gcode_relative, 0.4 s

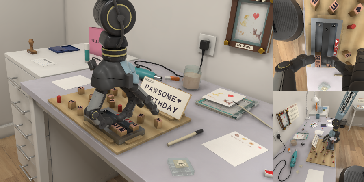R 493 -227 44, 3 -1 -100, 100 -6 3, 17, tips 0 -21 158, 30 121 160, 0 19 160, -30 120 161. Base. Camera 75 -712 399, 66 65 -38, 72 -70 5

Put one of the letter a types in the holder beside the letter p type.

G91 G1 X30.4 Y43.4 Z25.2 A0.0 B-0.4 C-17.9 S17.6
M100 (index) 0.0 1.2 -0.9
M100 (ring) 0.0 1.0 -0.8
